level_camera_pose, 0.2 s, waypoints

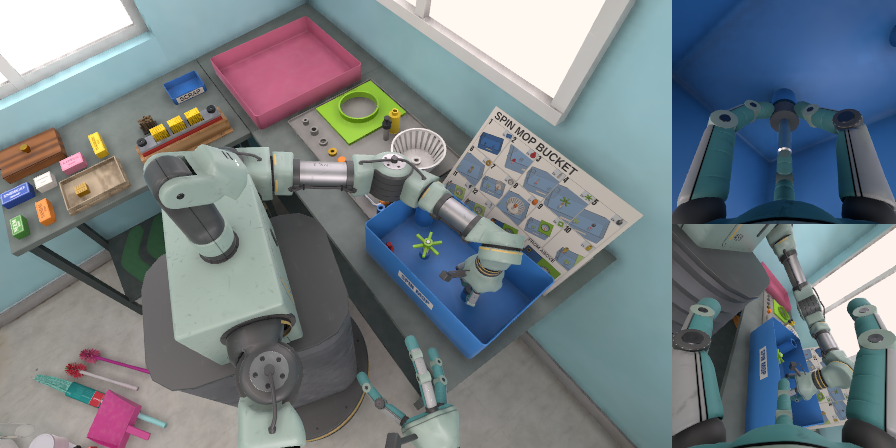R 65 693 128, -33 7 94, 87 -38 33, 142, tips 0 -82 147, 71 41 147, -71 41 147. L 276 925 340, -1 100 0, -59 0 81, 27, tips 0 22 146, 18 -11 146, -19 -10 147. Base. Camera 984, -7 86 51, 100 8 0
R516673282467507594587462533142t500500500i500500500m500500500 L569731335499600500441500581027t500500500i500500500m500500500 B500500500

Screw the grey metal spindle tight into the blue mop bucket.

L569731335500600500495500600012t500492497i492506496m511506495
